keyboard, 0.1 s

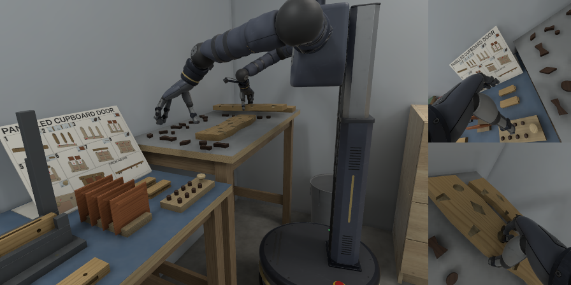R 175 241 1634, 1 100 4, 34 -4 94, 53, tips 13 7 125, 20 42 64, 3 109 125, -14 107 121, -21 38 55. L -125 161 866, 0 100 0, 95 0 -30, 96, tips 15 12 123, 21 -106 124, 4 -106 125, -13 -107 122, -28 -104 102. Base. Camera 1133, -1 27 96, 100 5 0

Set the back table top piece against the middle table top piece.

R> d1 r2 x15
